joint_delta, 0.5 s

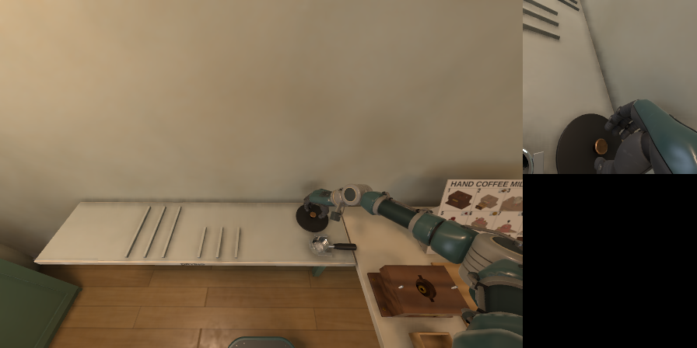R joints 51 52 -79 78 94 -33 -38, 561 -222 913, 0 -1 -100, 65 76 0, 42, tips 15 19 124, 21 75 125, 4 75 126, -13 76 122, -28 77 110. Torso joints 883. Base. Head 0 47. Camera 133 -5 1604, 68 0 -73, 0 -100 0

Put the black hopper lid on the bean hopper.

R469471513450524514449499t500500501l500500500 B500500500
